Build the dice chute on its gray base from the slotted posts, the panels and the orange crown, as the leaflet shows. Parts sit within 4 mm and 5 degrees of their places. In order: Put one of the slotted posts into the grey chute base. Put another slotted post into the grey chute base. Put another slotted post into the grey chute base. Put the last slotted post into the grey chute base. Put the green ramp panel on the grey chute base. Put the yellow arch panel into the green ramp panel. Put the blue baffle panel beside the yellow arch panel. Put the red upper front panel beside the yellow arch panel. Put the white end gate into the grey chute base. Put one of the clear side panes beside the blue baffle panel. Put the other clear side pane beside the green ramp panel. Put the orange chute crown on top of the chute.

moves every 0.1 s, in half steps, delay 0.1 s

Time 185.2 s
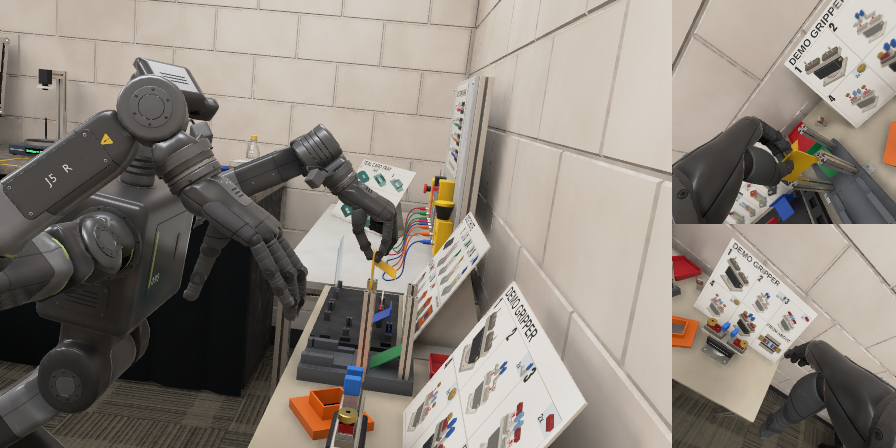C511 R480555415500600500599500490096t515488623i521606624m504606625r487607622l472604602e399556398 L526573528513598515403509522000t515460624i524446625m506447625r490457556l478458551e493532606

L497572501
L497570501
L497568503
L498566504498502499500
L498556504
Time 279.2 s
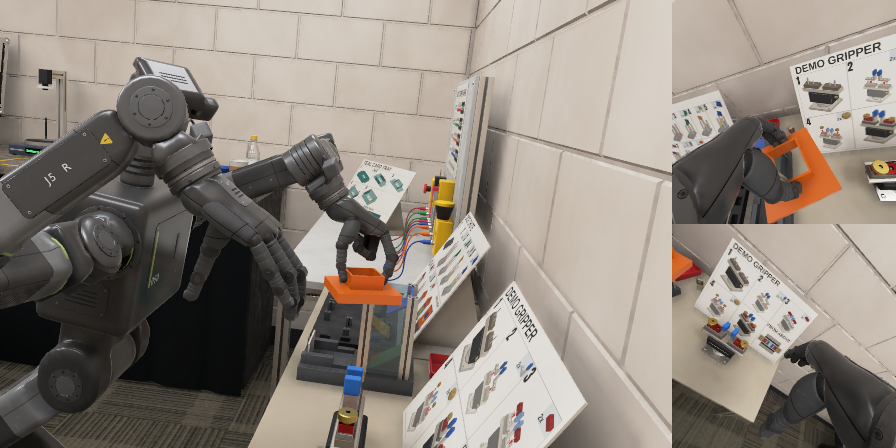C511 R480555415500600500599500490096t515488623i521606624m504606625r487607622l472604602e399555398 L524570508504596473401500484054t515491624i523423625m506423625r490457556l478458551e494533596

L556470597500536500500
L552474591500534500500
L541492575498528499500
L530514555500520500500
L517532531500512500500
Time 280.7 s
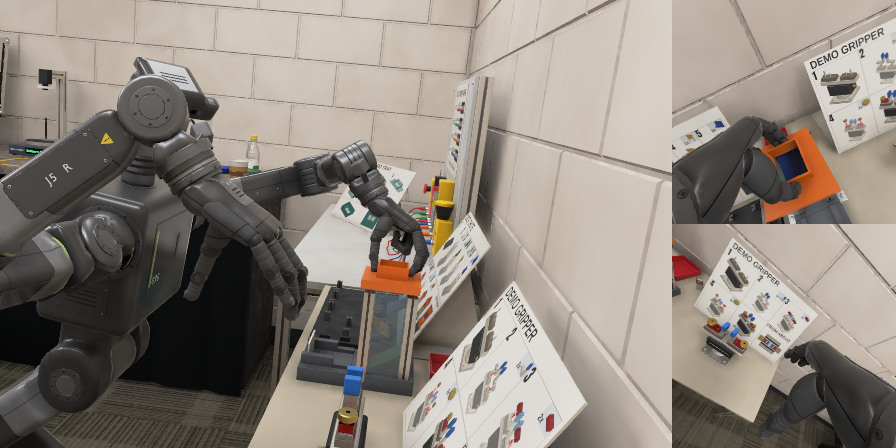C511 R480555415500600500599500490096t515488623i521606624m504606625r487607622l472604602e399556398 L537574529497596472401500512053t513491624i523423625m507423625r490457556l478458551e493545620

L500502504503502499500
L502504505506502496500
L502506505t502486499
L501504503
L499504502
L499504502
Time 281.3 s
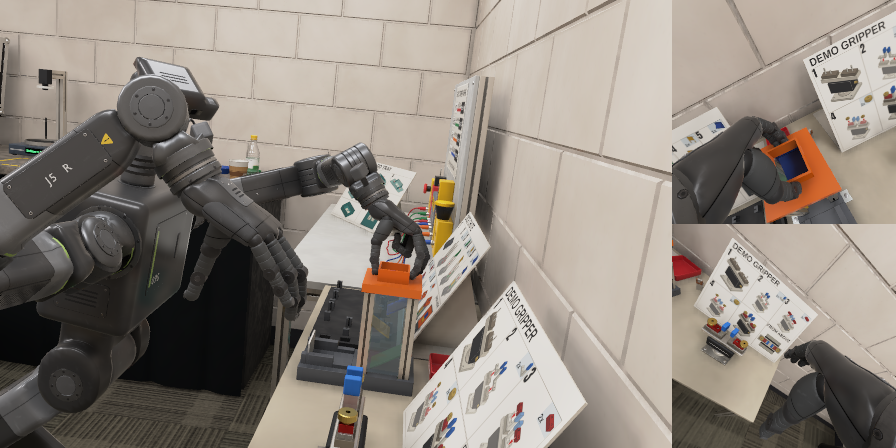C511 R480555415500600500599500490096t515488623i521606624m504606625r487607622l472604602e399556398 L538575529498597475401501512054t514491624i523423625m507423625r490457556l478458551e493546620

L497504503
L498506504
L498508504
L499510502
L497510501
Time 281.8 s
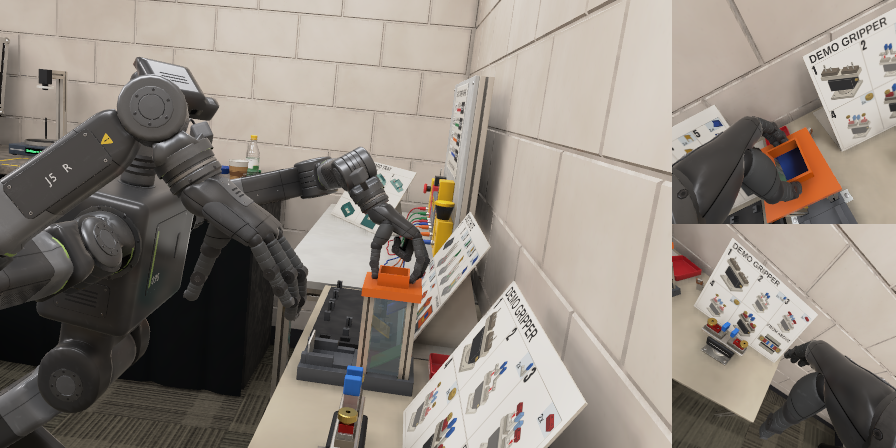C511 R480555415500600500599500490096t515488623i521606624m504606625r487607622l472604602e399556398 L538578529498597475401501512054t515491624i523423625m507423625r490457556l478458551e493547621

L497506501
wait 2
L498500504t501489500i500505500m499506499
Lt500496500i500502500m500502500
Lt500501500i500499500m500499500
Lt500501500
Lt500502500i500498500m500498500
Lt500502500i500498500m500497500
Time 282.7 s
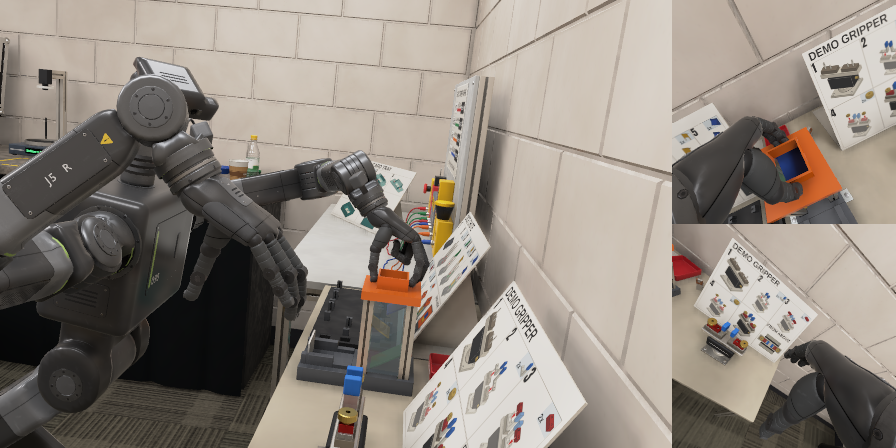C511 R480555415500600500599500490096t515488623i521606624m504606625r487607622l472604602e399556398 L537579529498597475401501512058t515494624i524421626m507421625r490457556l478458551e493547621

Lt500505500i500494500m500493500r500501501l500500501
Lt500506500i500489500m500486500r500502504l501502503
L499498502t500503500m499485500r500501503l501503504
Lt500499500m499488500r500502506l500501504
Lm499493500r500501504l500501502
Lm499497500r500500504l500500502
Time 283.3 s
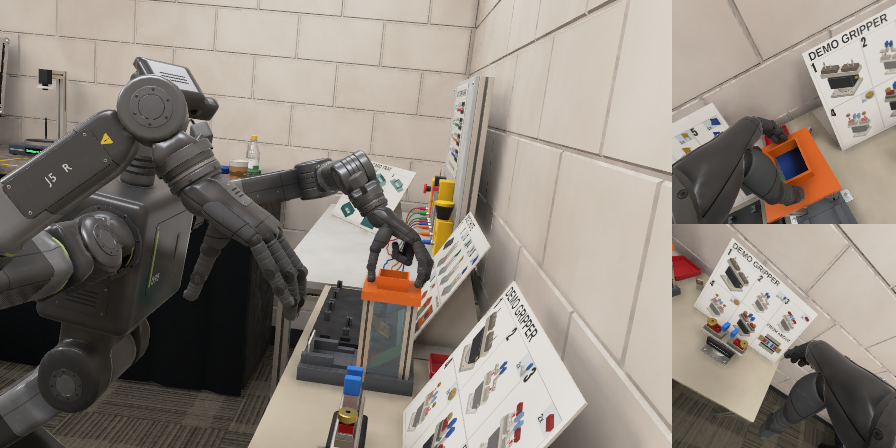C511 R480555415500600500599500490096t515488623i521606624m504606625r487607622l472604602e399556398 L537579529498597475401501512075t515497624i524410626m506404625r490459562l478460556e493547621

L497496501m499500500r500500502
L497486501m500502501r500500502l501500502
L499472502m500504501r500500502
L498450505501502498500m501505500r500500502l500500502
L492432509l500500502e492466499
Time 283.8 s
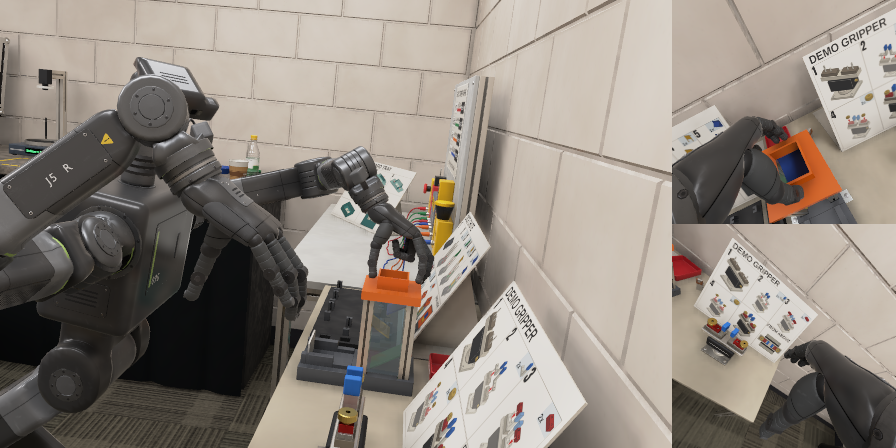C511 R480555415500600500599500490096t515488623i521606624m504606625r487607622l472604602e399556398 L537574529498597475401501513073t515497624i524410626m506407625r490459565l479461558e493545620

L481434524505508498500e483466514
L468448543507512499500m500501500e477476532
L453468567512520499500e470490554
L441478583512524497500e460498570
L433482593515528496500
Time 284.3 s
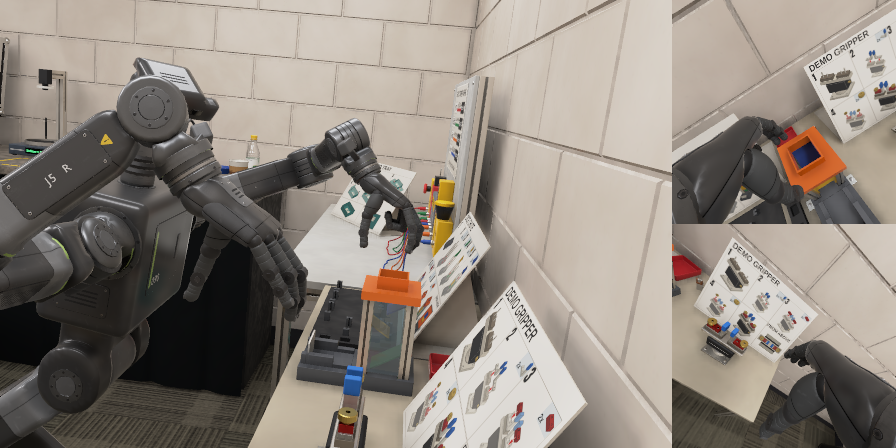C511 R480555415500600500599500490096t515488623i521606624m504606625r487607622l472604602e399556398 L529563541498598482403502525072t515497624i524410626m506410625r490459566l478461560e487541630

L432484595515528496500
L432486595517528496500
L435486589517528496500
L441488579514524498500
L450488568512520497500
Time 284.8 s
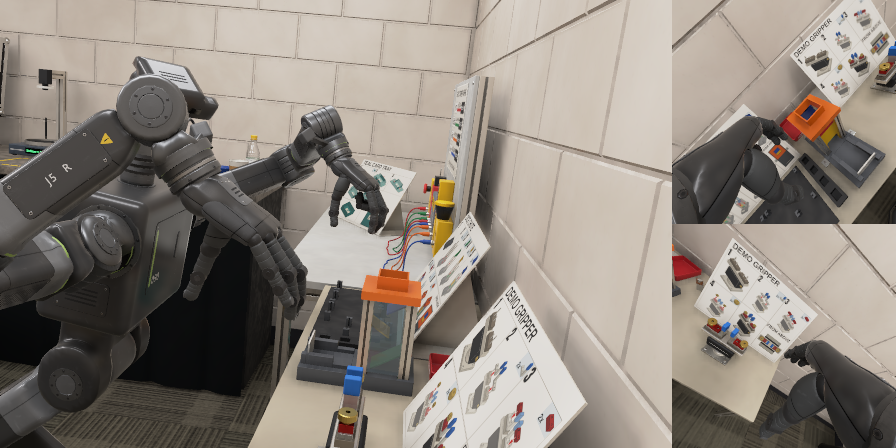C511 R480555415500600500599500490096t515488623i521606624m504606625r487607622l472604602e399556398 L512560565500600496412502548072t515497624i524410626m506410625r490459566l478461560e474544648

L466492548509514500500
L478494530506510501500
L491498516
hold
L499500502500500500500
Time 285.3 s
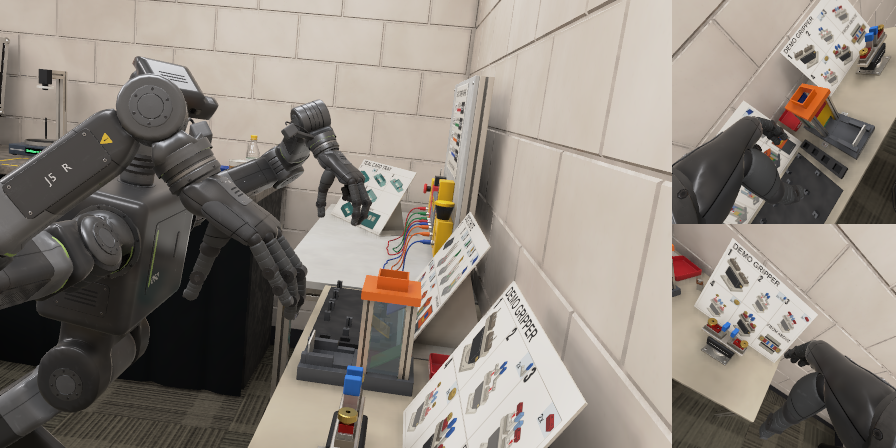C511 R480555415500600500599500490096t515488623i521606624m504606625r487607622l472604602e399556398 L509559571500600500415500553072t515497624i524410626m506410625r490459566l478461560e469545652

hold
hold
hold
hold
hold
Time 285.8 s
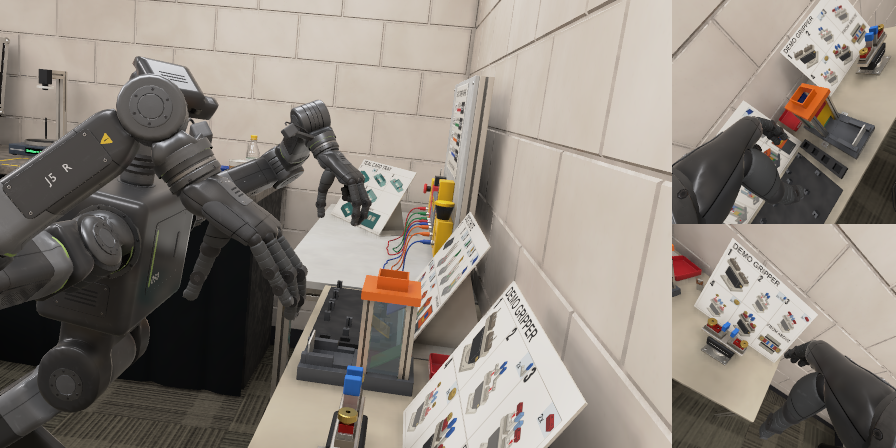C511 R480555415500600500599500490096t515488623i521606624m504606625r487607622l472604602e399556398 L508559571500600500415500553072t515497624i524410626m506410625r490459566l478461560e469545652

hold
hold
hold
hold
hold
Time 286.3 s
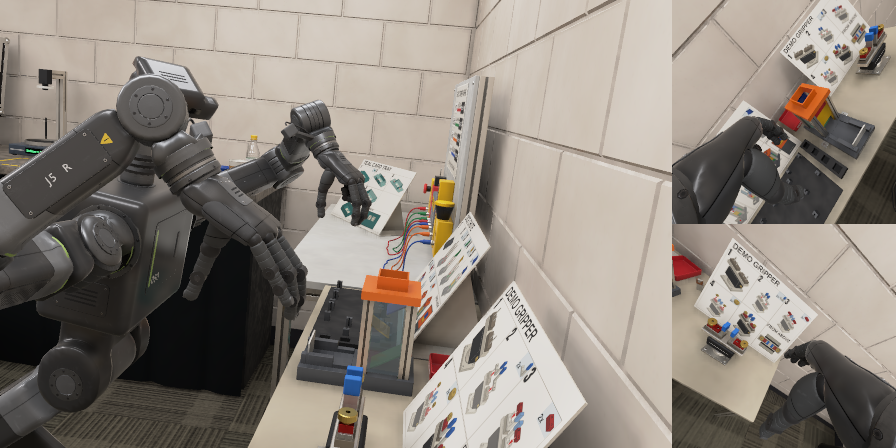C511 R480555415500600500599500490096t515488623i521606624m504606625r487607622l472604602e399556398 L508559571500600500415500553072t515497624i524410626m506410625r490459566l478461560e469545652

done
